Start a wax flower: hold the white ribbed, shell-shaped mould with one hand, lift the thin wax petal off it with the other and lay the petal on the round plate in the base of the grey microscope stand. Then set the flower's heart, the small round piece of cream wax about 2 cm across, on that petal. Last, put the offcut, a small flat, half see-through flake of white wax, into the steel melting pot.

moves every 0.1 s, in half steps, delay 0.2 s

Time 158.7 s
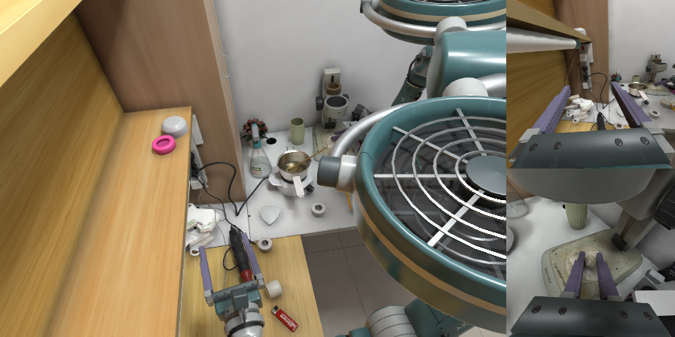C544 R550702484435558548559500581021e606614449 L463640336473500596596500527080e534634284

hold
hold
hold
hold
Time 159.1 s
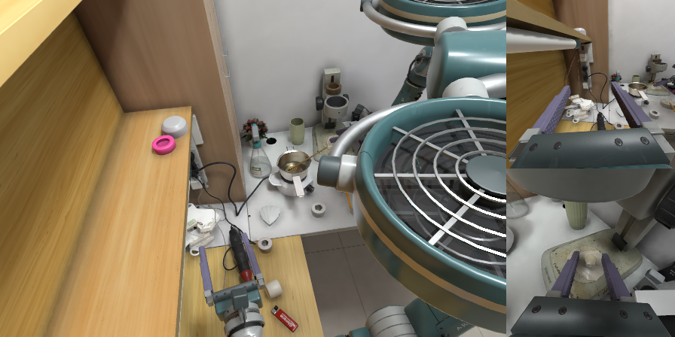C544 R550702484435558548559500581052e606614449 L463640336473500596596500527080e534634284

hold
hold
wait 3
R502494498
R504488494
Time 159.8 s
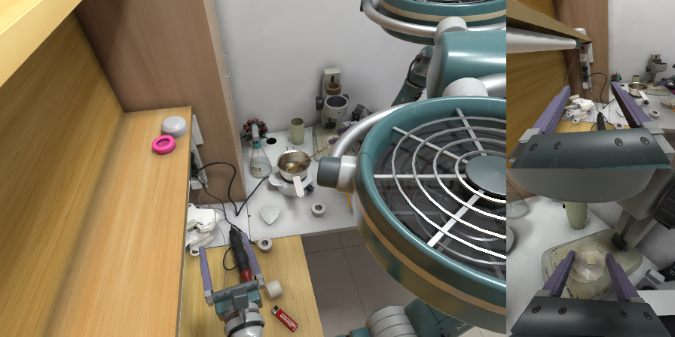C544 R550702484435558548559500581060e606614449 L463640336473500596596500527080e534634284

R507482484500498498500
R507478470498494496500
R500482450494486494500
R486490430492478490500
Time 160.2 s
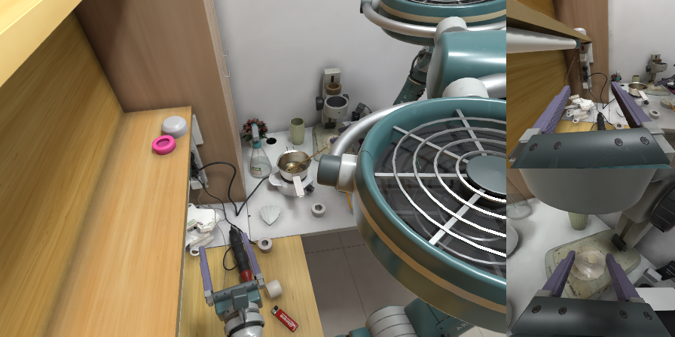C544 R551699480435560547558500582060e609610450 L463640336473500596596500527080e534634284

R475500419492472486500
R471502417491468484500
R472502425491468482500
R474502433493468482500
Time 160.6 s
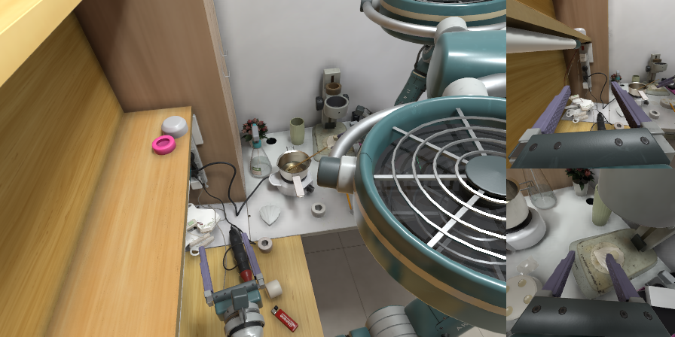C544 R547698465434568531542500591060e611607451 L463640336473500596596500527080e534634284

R476502439495468482500
R476502439495468480500
R476504439495468480500
R476508435497466480500
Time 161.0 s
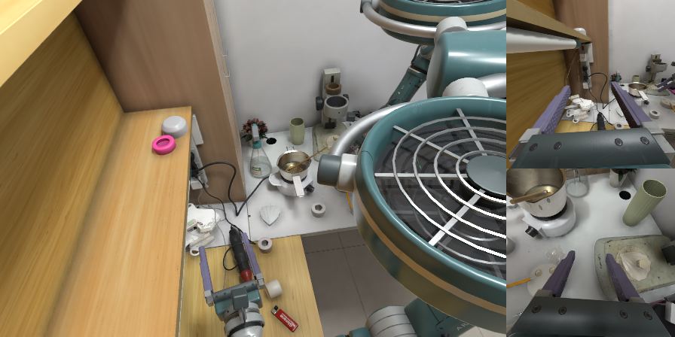C544 R542698452439578514521500598060e608604452 L463640336473500596596500527080e534634284

R478516435499468480500e448498498
R480522437499470482500e444504494
R486524447501476484500e450506492
R491518464500482488500e460506493
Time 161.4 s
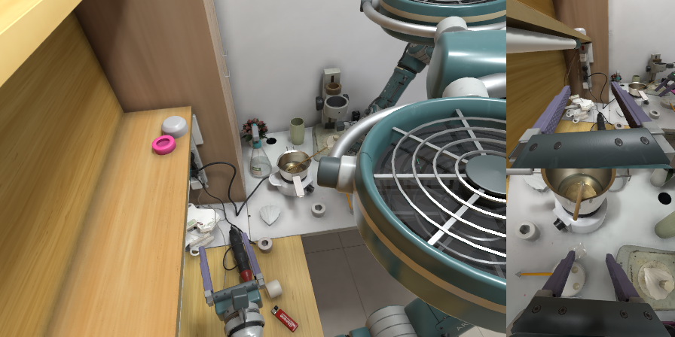C544 R538701439448586499499500600060e598604451 L463640336473500596596500527080e534634284

R497510480
hold
R500500500500500500500
hold
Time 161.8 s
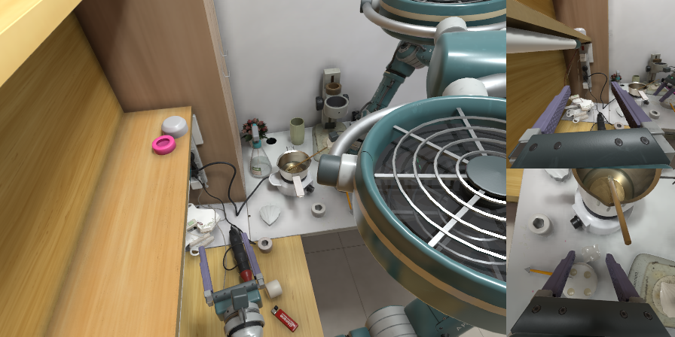C544 R536703434453588495491500600060e593605450 L463640336473500596596500527080e534634284

hold
R498504500
R496508500
R492516500
R490522498
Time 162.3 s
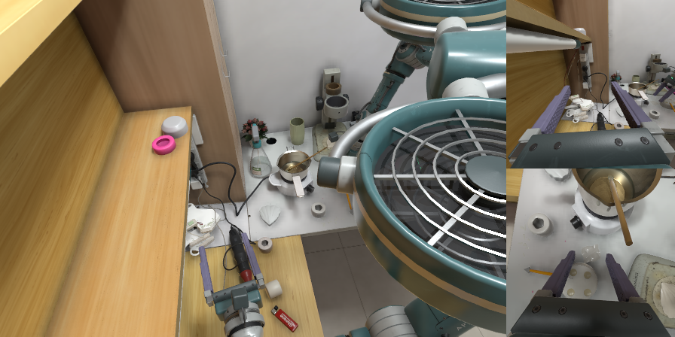C544 R536704434453588496491500600060e592605450 L463640336473500596596500527080e534634284

R488526498
R490524498
R492520500
R494512500
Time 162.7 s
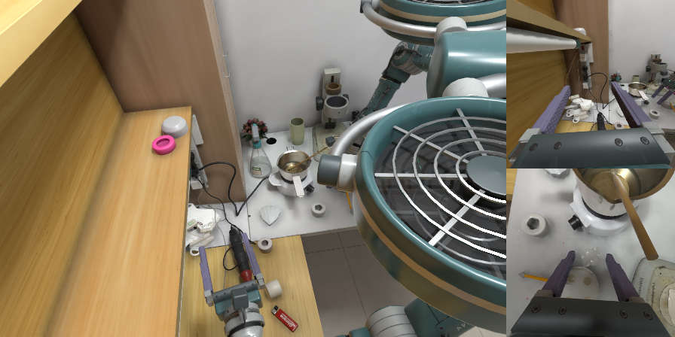C544 R534709433453588495491500600060e589609448 L463640336473500596596500527080e534634284

R498506500
hold
hold
hold
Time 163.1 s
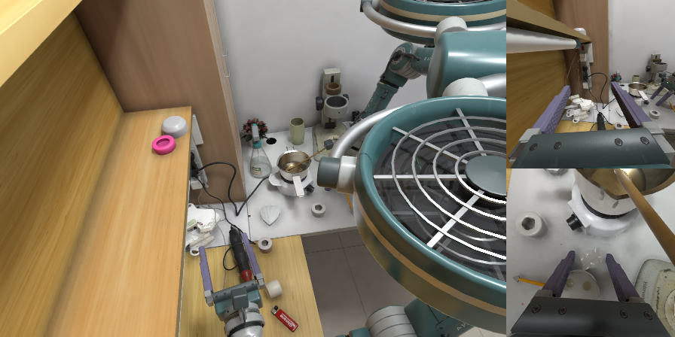C544 R533711433453588496491500600060e589611447 L463640336473500596596500527080e534634284

R498502500
R496506500
R496508498
R498508500
R500506500
R500500500
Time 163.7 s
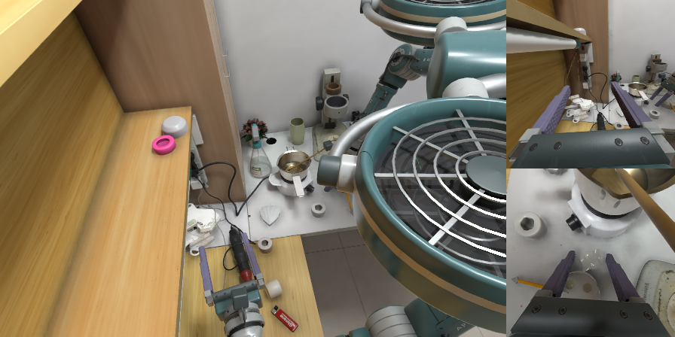C544 R532712433453588495491500600060e588612447 L463640336473500596596500527080e534634284

hold
hold
hold
hold
hold
